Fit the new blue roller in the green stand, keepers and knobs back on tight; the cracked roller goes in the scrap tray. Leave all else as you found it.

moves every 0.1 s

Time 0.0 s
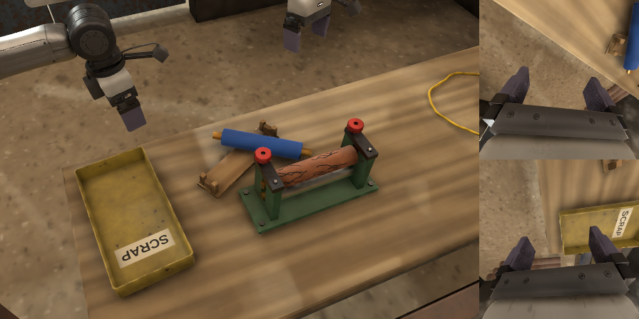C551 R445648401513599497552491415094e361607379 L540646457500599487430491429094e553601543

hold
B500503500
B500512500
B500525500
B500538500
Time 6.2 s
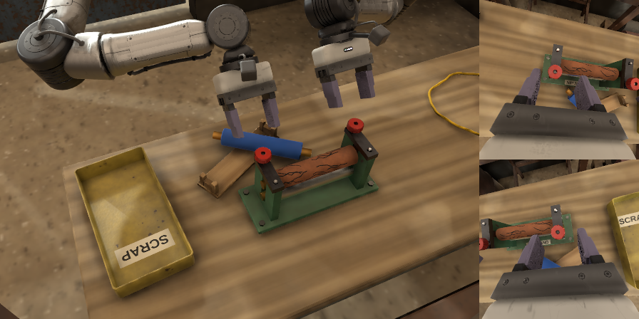C551 R510638377526575438408500462054e418619409 L556638397526574438408500462060e592633484

R504506495517500507500 L503506495517500507500
R504506495518500507500 L504506495518500507500
R504506496518500507500 L504506496518500508500
R503506496518500507500 L503505496518500508500
R503505497518500507500 L502505497518500507500
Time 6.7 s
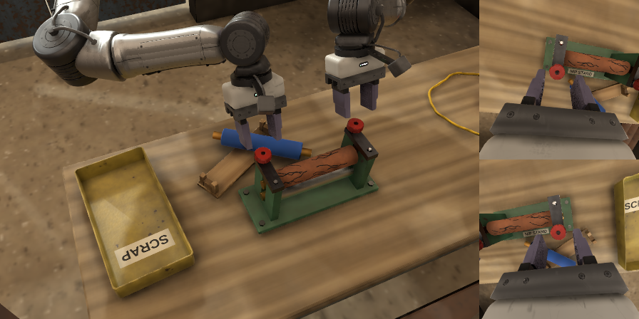C551 R512641375515593465408500462046e427616408 L558641394514593465408500462046e587628477

R502506498518500508500 L502506498518500507500
R503508497517500508500 L502508497517500507500e493482487
R503511497516500507500 L503511497516500507500e495480488
R502512498514500505500 L503511498514500505500e496482491
R501512500511500504500 L501512500511500504500e496487493
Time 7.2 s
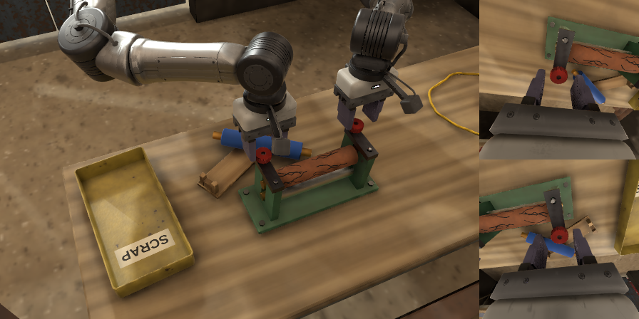C551 R513645374503600494408500462046e438614409 L559646393502600494408500462046e583620470

R499514501506500503500 L499513501506500503500e500491497
R500515501 L499514500
R500510500 L500510501
R500503500 L500505500
hold
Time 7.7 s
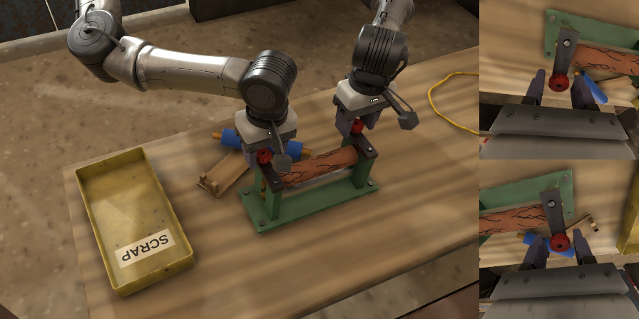C551 R513651374500600500408500461046e440615409 L559651393499600500408499462046e583619470

hold
hold
hold
R500501500500520500493 L500500500500508500493
R500501500500541500500 L500500500500515500500
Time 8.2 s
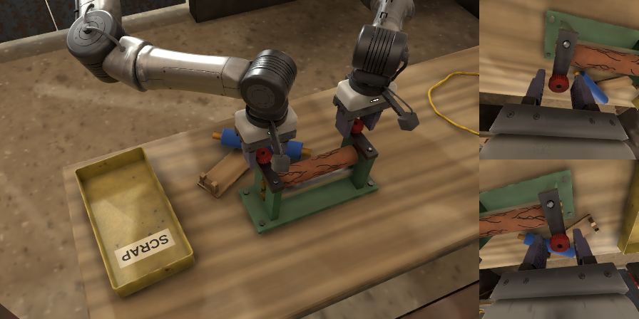C551 R513651374500600500407500464046e440616410 L559651393499600500407499463046e583619470

R500501500500550500500 L500501500500519499500
R500501500500550500500 L500501500500519500500
R500501500500551500500 L500501500500519500500
R500501500500551500461 L501501500500519500461
R500501500500551500500 L501501500500519500500
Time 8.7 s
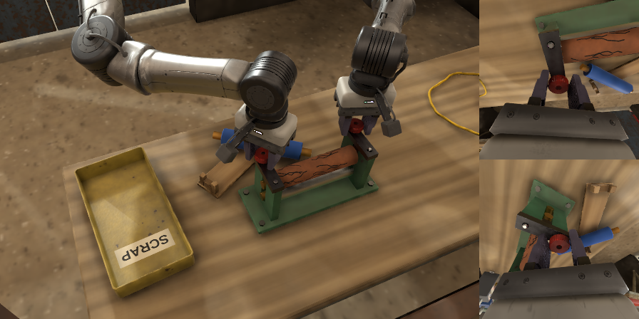C551 R513651374500600500418500557032e441619411 L559651393500600500400500499031e583618470

R501501501500547499500 L500500499500518500500e503493500
R501501501500531500500 L500500499500512500500
hold
hold
hold
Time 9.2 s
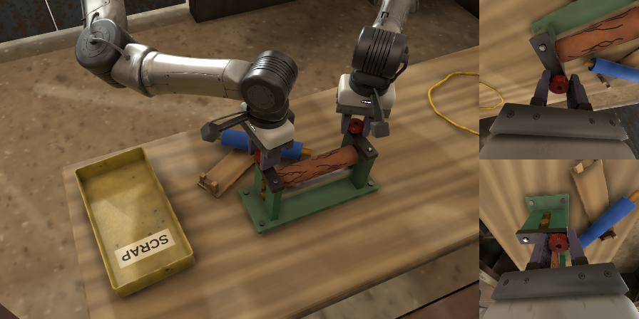C551 R513651374500600500450500587031e442621411 L559651393500600500401500516031e584616470

R499501500500479500500 L500500500500479500500
R499501500500457500500 L500500500500457500500
R499501499500445500500 L500500499500445500500
R499501499500444500500 L500500499500444500500
R500501499500445500500 L500500499500445500500
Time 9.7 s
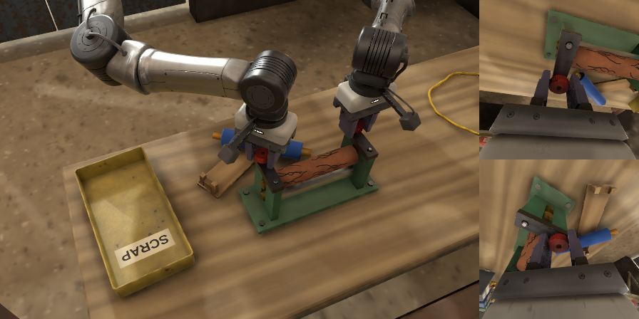C551 R513651374500600500407500537031e441618410 L559651393500600500414500450030e583618470

R500501499500445500500 L500500500500445500500
R500501499500444500500e499496499 L500500500500445500500e497505500
R500501499500444500500 L500500499500445500500
R501501499500444500500 L500500500500446500500
R501501499500444500500 L500500500500445500500
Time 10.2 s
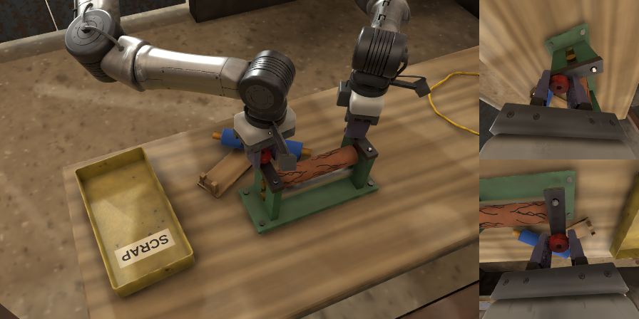C551 R513651374500600500418500443031e439615409 L559651393500600500494500400030e581622470

R502501499500444500500 L500500500500445500500e500501500
R502501499500444500500 L500500500500445500500
R502501499500444500500 L500500500500445500500e499501499
R502501500500444500500 L500500500500445500500e501499500
R502501500500445500500 L500500500500445500500
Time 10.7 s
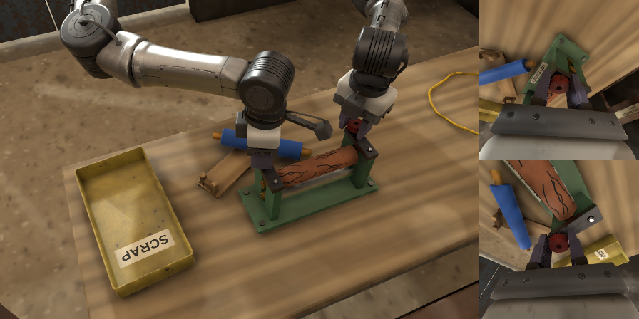C551 R512651374500600500502500400031e439611408 L559651393500600500580500440030e581623470

R502501501500445500500 L500500500500446500500e500500500
R502501501500444500500 L500500500500445500500e501498500
R502501501500444500500 L500500500500445500500
R502501502500444500500 L500500500500445500500e500499500
R502501502500444500500 L500500500500445500500
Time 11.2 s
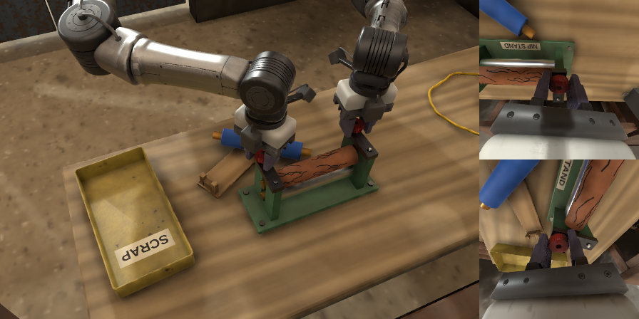C551 R512651373500600500578500437031e439609408 L559651393500600500597500524030e581623470

R502501502500444500500 L500500500500445500500e499501500
R501501502500444500500 L500500500500445500500e501498500
R501501502500444500500 L500500500500445500500
R501501502500444500500 L500500500500445500500e500499500
R500501502500444500500 L500500500500445500500e501498500
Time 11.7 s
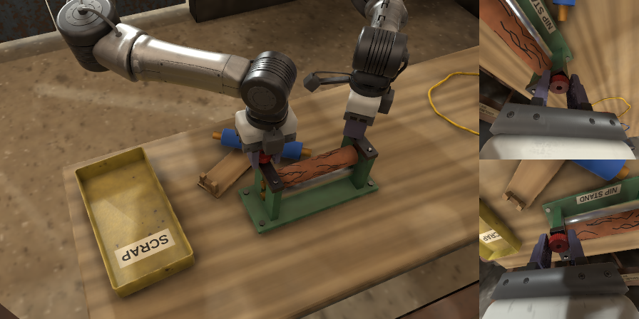C551 R513651373500600500592500540031e439607408 L559651393500600500525500597030e580623470

R500501502500447500510 L500500500500448500510
R500501502500462500508 L500500500500464500508
R500501502500479500500 L500500500500481500500
L500500500500493500500
R499500501500503500500 L500501500500503500500
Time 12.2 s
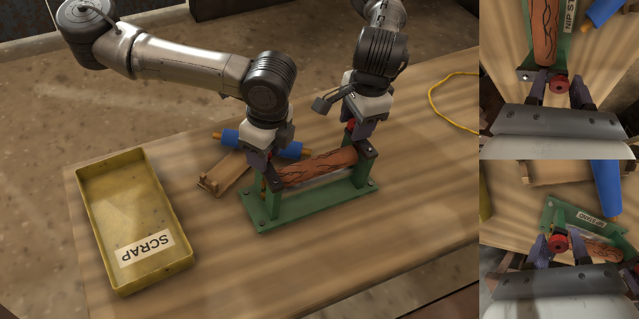C551 R513651374500600500556500583039e438606407 L559651393500600500470500595039e580624469

R500500500500523500500 L500500500500523500500
R500500499500543500500 L500500500500543500500
R500500500500553500500 L500500500500553500500e507489501
R500500500500555499500 L500500500500555500500
R500500500500555499500e499507501 L501499500500555500500
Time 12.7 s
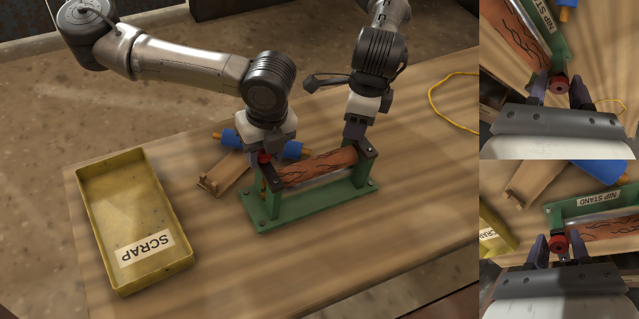C551 R513651374500600500593500536039e438607407 L559651393500600500530500595038e582620470

R500500500500556500500 L500500500500556500500
R500500501501555500500 L500500500500556500500
R500500500500555500500 L500500500500555500500
R500500499500555500500 L500500500500555500500
R500500500500556500500 L500500500500555500500
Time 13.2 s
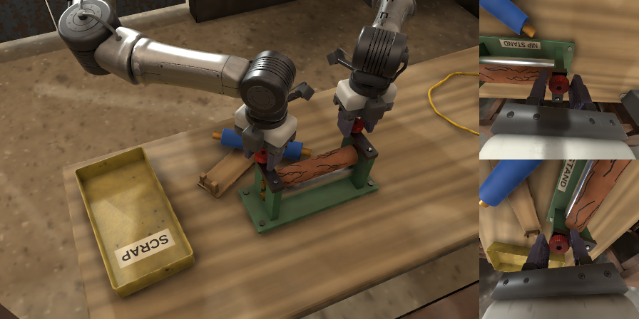C551 R513651374500600500575500434039e439609408 L559651393500600500599500517038e584617470

R500500500500556500500 L500500500500555500500
R500500500500555500500 L500500500500555500500e504491500
R501500500500555500500 L500500500500556500500
R500500500500555500500 L501499500500556500500
R500500500500555500500 L500500500500555500500
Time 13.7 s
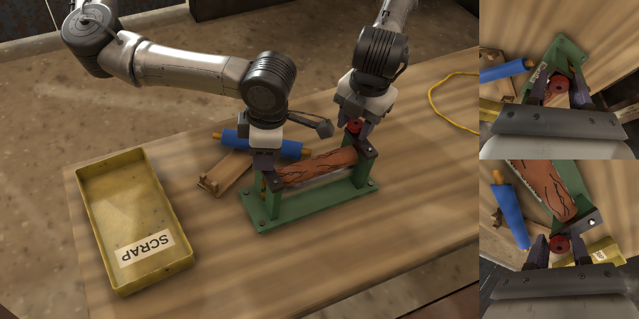C551 R513651374500600500485500401039e439611408 L559651393500600500568500427038e585614470

R500500500500555500500e502508502 L500500500500555500500
R500501500500556500500 L500500500500555500500
R500500500500556500500 L500500500500555500500
R500500500500555500500 L500500500500555500500e502493500
R500500500500555500500 L500500500500556500500
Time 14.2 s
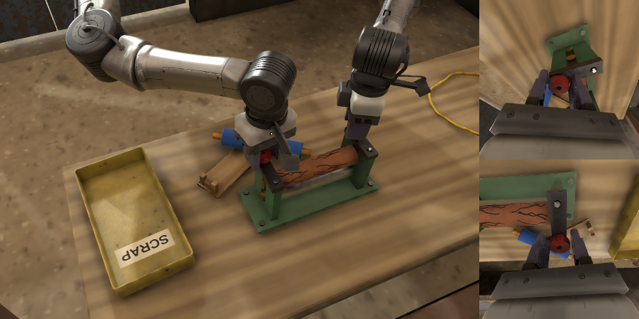C551 R513651374500600500409500459039e440615409 L559651393500600500476500403038e586611470

R500500500500555500500 L500500500500556500500
R500500500500555500500 L500500500500555500500
R500500500500556500500 L500500500499555500500
R500500500500556500461 L500500500499556500461
R500500500500555500500e505510504 L500500501500555500500e503493500
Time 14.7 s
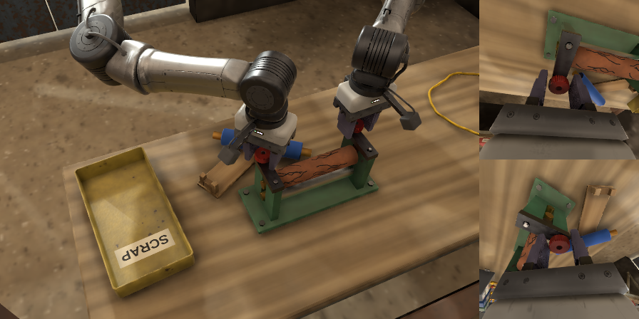C551 R513651374500600500416500554039e441618410 L559651393500600500405500467038e586609470

R500500500500551500500 L500500500500552500500
R501501500501533500500 L501500500500533500500
R501501500500514500500 L500500500500513500500
hold
hold
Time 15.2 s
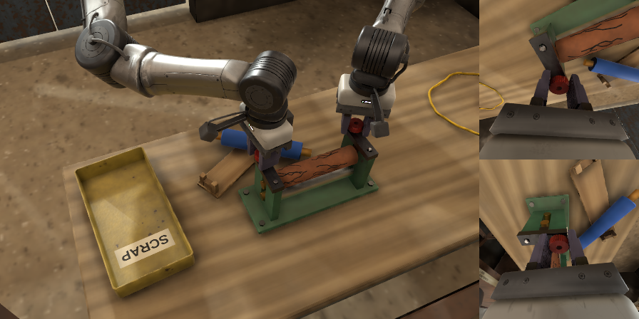C551 R513651374500600500452500588031e442621411 L559651393500600500401500516031e587607470

hold
hold
R501501500500477500500 L500499500500478500500
R501501500500455500500 L500499500500456500500
R501501500500445500500 L500499500500446500500
R501501500500445500500 L500499500500446500500
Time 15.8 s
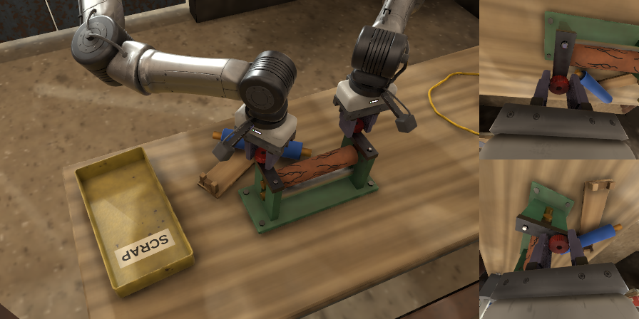C551 R513651374500600500412500547031e441618410 L559651393500600500409500459031e587609470

R501501500500444500500 L500499500500445500500e499501499
R501501500500444500500 L500499500500445500500
R501501500500444500500 L500499500500445500500
R501501500500444500500 L500499500500445500500
R501501500500444500500 L500499500500445500500
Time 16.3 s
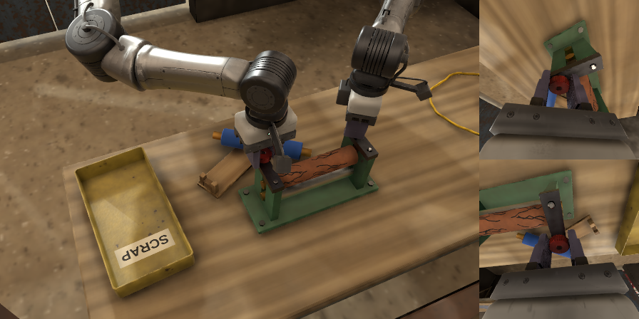C551 R513651374500600500412500452031e440614409 L559651393500600500484500401031e586611470

R501501500500444500500 L500499500500445500500e499503500
R501501500500444500500 L500499500500445500500
R501501500500445500500 L500499500500445500500
R501501500500445500500 L500499500500445500500
R501501500500444500500 L500499500500445500500
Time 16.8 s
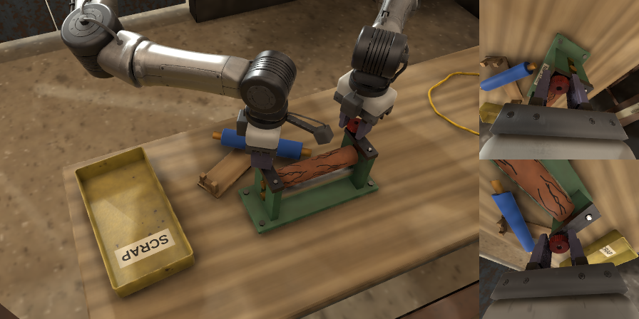C551 R513651374500600500481500402031e439611408 L559651393500600500566500425031e585614470

R501501500500444500500 L500499500500445500500e499503501
R501501500500444500500 L500499500500446500500
R501501500500444500500 L500499500500446500500
R501501500500444500500e500499500 L500499500500445500500
R501501500500445500500 L500499500500445500500
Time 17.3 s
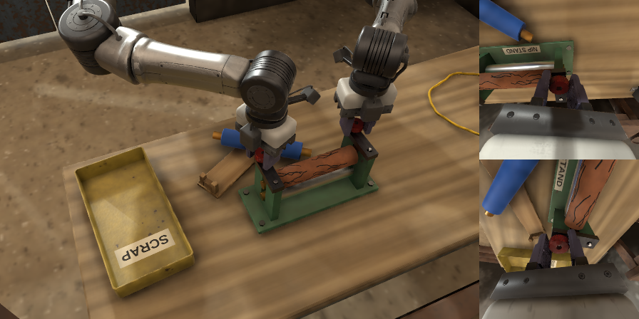C551 R513651374500600500572500431031e439609408 L559651393500600500599500514031e584617470

R501501500500445500500 L500499500500445500500
R501500500500444500500 L500499500500445500500
R501500500500444500500 L500499500500445500500e498505501
R501501500500444500500 L500499500500445500500
R501501500500444500500 L500499500500445500500
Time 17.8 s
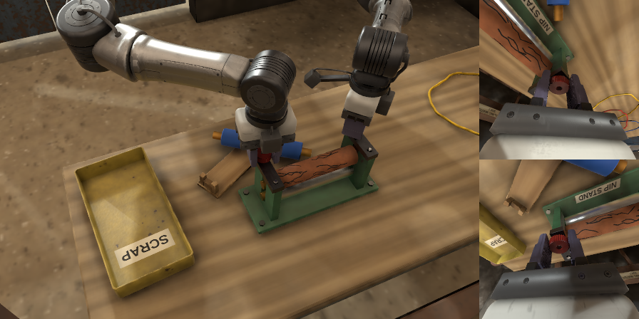C551 R513651374500600500595500531031e438607408 L559651393500600500534500594031e582620470

R501501500500445500500 L500499500500445500500
R501501500500448500510 L500499500500448500510
R501501500500462500508 L500499500500463500508
R501501500500479500500 L500499500500481500500
hold
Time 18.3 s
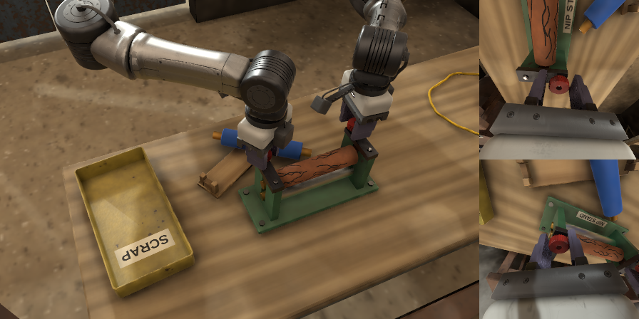C551 R513651374500600500557500582033e438605407 L559651393500600500471500596041e580624469

R501501500500503500500 L501501501500503500500
R501500500500523500500 L501501500500523500500e505494502
R500499499500543500500 L500501500500543500500
R500500499500553500500 L500499500500553500500
R499500500500555500500 L500500500500555500500
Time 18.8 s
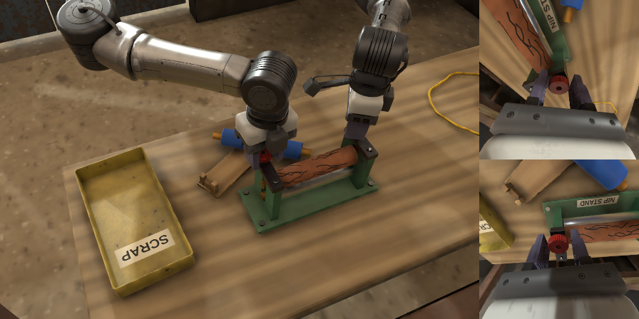C551 R513651374500600500593500536039e439606407 L559651393500600500530500595039e581621470

R499500501500555500500 L501500500500555500500
R500500500500556500500e501507501 L500500500500556500500
R500500500500556500500 L500499500500556500500
R500500500500555500500 L500500500500555500500e505489500
R500500500500555500500 L500501500500555500500
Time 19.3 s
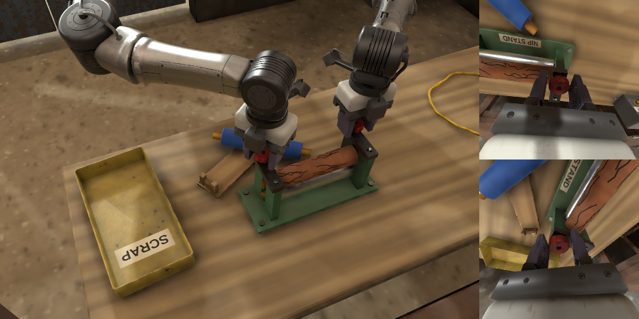C551 R513651374500600500581500441039e439609408 L559651393500600500596500527039e584617470

R500500500500555500500 L500500500500555500500
R500500500500555500500 L500500500500555500500
R500500500500555500500 L500500500500555500500
R500500500500556500500 L500500500500556500500
R500500500500556500500 L500499500500556500500
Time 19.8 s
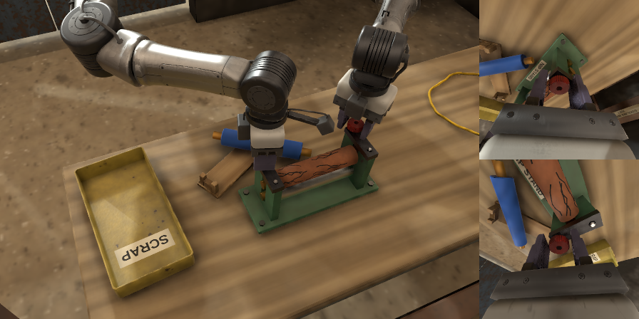C551 R513651374500600500494500400039e439611408 L559651393500600500575500434039e585614470

R500500500500555500500 L500499500500555500500
R500500500500555500500e502509502 L500500500500555500500e503492500
R500500500500555500500 L500500500500555500500
R501501501500555500500 L500500500500555500500
R500500500500555500500 L500500500500556500500
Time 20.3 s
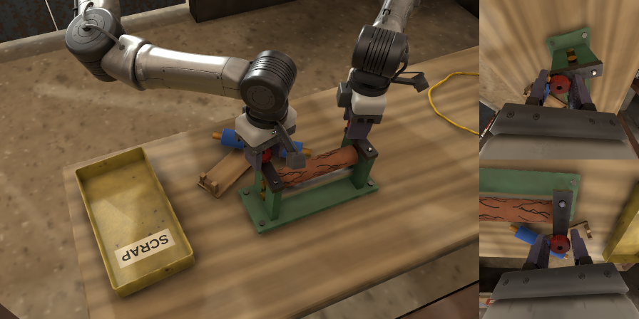C551 R513651374500600500414500450039e440614409 L559651393500600500486500401039e586611470

R499500500500556500500 L500500500500556500500
R500500500500556500500 L500500500500555500500
R501500500500555500500 L500500500500555500500e502492500
R500500500500555500500 L501500500500555500500
R500500500500555500461 L501499500500555500461
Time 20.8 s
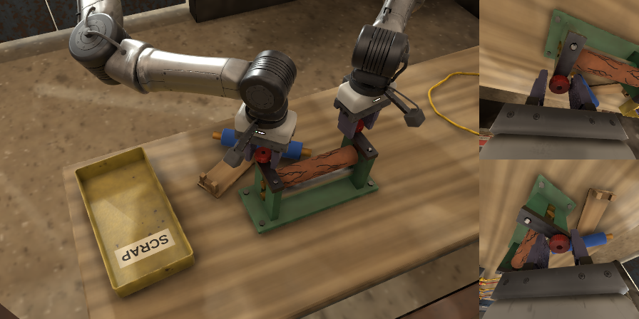C551 R513651374501600500407501536039e440617410 L559651393500600500414500449039e586608470

R500500500500555500500 L500500500500555500500
R500500500501552500500 L500500500500552500500
R500500500501533500500 L500500500500534500500
R500501500500513501500
R500500500
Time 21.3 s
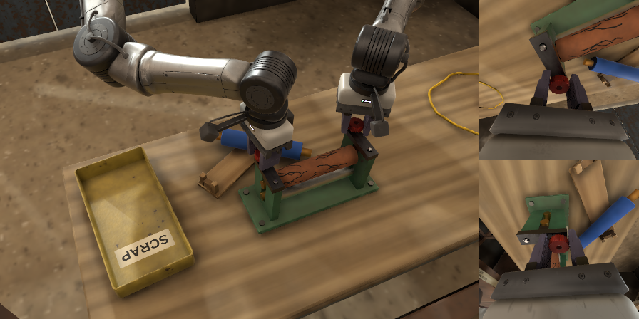C551 R513651374500600500451500587032e442619411 L559651393500600500401500516031e587608470

hold
hold
hold
R500500500500478500500e500500500 L500500500500478500500
R500500500500456500500 L500500500500456500500
R500500500500446499500 L500500500500446500500e500502501
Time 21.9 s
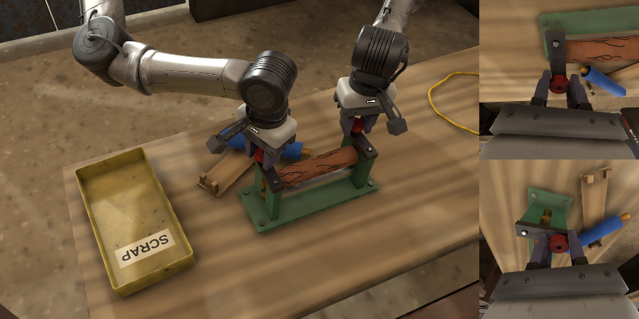C551 R513651374500600500422500562031e441619411 L559651393500600500403500477030e586608470

R500500500500446499500 L500500500500446500500
R500500500500445500500 L500500500500445500500
R500500500500445500500 L500500500500445500500
R501500500500445499500 L500500500500445500500
R501500500500445499500 L500500500499445500500e501501501
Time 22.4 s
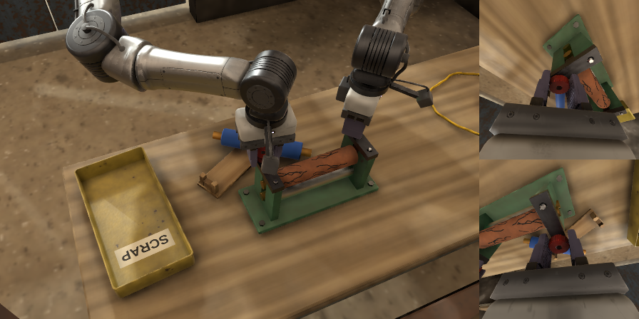C551 R513651374500600500405500469031e440615409 L559651393500600500465500406030e586611470

R501500500500445500500 L500500500500445500500
R501500500500445499500 L500500500500445500500
R501500500500445499500 L500500500500445500500
R501500500500445500500 L500500500500446500500
R501500500500445500500 L500500500500446500500
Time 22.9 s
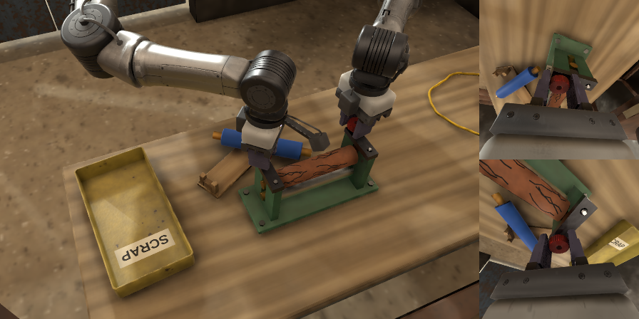C551 R513651374500600500473500404031e439611408 L559651393500600500558500419030e585612470

R501500500500445500500 L500500500500445500500
R501500500500445500500 L500500500500445500500e499504501
R501500500500445500500 L500500500500445500500
R501500500500446500500 L500500501500445500500
R501500500500446500500e500499500 L500500501500445500500
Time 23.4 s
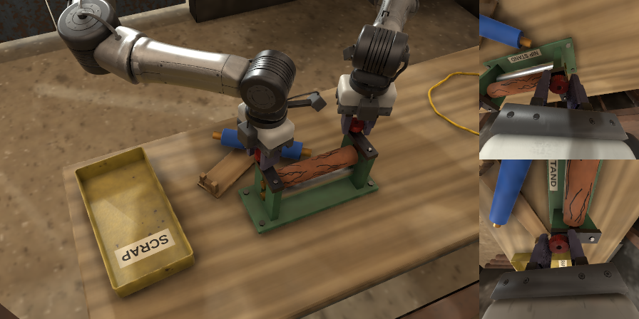C551 R513651374500600500565500424031e438609408 L559651393500600500600500504030e584616470

R501500500500445500500 L500500501500445500500
R501500500500445500500 L500500501500445500500
R501500500500445500500 L500500501500445500500e498505500
R501500500500445500500 L500500501500446500500
R501500501500445500500 L500500500500446500500
